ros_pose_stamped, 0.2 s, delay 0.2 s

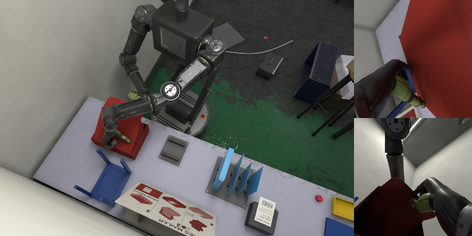R 469 -14 178, 97 3 26, -26 0 97, 0, tips 15 46 121, 16 57 125, 7 45 63, -10 42 56, -22 41 51. L 641 52 103, -5 58 -81, -60 63 49, 70, tips 15 10 124, 10 -108 122, 7 -43 74, -10 -40 66, -22 -39 60. Base. Camera 844 546 1280, -38 -26 -89, -58 81 1
right_pose: {position: {x: 0.4688, y: -0.0143, z: 0.1784}, orientation: {x: 0.423, y: 0.438, z: 0.569, w: 0.553}}
right_gripper: {position: 0.0000}
right_thumb: {thumb_x: 0.0149, thumb_y: 0.0463, thumb_z: 0.1210}
right_index: {index_x: 0.0161, index_y: 0.0568, index_z: 0.1253}
right_middle: {middle_x: 0.0066, middle_y: 0.0447, middle_z: 0.0632}
right_ring: {ring_x: -0.0103, ring_y: 0.0415, ring_z: 0.0564}
right_little: {little_x: -0.0217, little_y: 0.0412, little_z: 0.0511}
left_pose: {position: {x: 0.6413, y: 0.0524, z: 0.1027}, orientation: {x: -0.308, y: 0.900, z: 0.299, w: 0.074}}
left_gripper: {position: 0.0701}
left_thumb: {thumb_x: 0.0154, thumb_y: 0.0095, thumb_z: 0.1237}
left_index: {index_x: 0.0102, index_y: -0.1080, index_z: 0.1218}
left_middle: {middle_x: 0.0066, middle_y: -0.0432, middle_z: 0.0740}
left_ring: {ring_x: -0.0100, ring_y: -0.0399, ring_z: 0.0661}
left_little: {little_x: -0.0217, little_y: -0.0393, little_z: 0.0596}
base: {forward: 0.0000, left: 0.0000, turn_left: 0.000}

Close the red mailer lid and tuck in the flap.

right_pose: {position: {x: 0.4813, y: -0.0130, z: 0.1662}, orientation: {x: 0.405, y: 0.426, z: 0.578, w: 0.567}}
right_thumb: {thumb_x: 0.0190, thumb_y: 0.0696, thumb_z: 0.1086}
right_index: {index_x: 0.0223, index_y: 0.0236, index_z: 0.1070}
right_ring: {ring_x: -0.0102, ring_y: 0.0435, ring_z: 0.0555}
right_little: {little_x: -0.0217, little_y: 0.0422, little_z: 0.0511}
left_pose: {position: {x: 0.6387, y: 0.0502, z: 0.1006}, orientation: {x: -0.299, y: 0.903, z: 0.300, w: 0.069}}
left_gripper: {position: 0.0544}
left_thumb: {thumb_x: 0.0153, thumb_y: 0.0094, thumb_z: 0.1237}
left_index: {index_x: 0.0193, index_y: -0.0972, index_z: 0.1268}
left_middle: {middle_x: 0.0066, middle_y: -0.0432, middle_z: 0.0738}
left_ring: {ring_x: -0.0100, ring_y: -0.0399, ring_z: 0.0662}
left_little: {little_x: -0.0215, little_y: -0.0393, little_z: 0.0597}
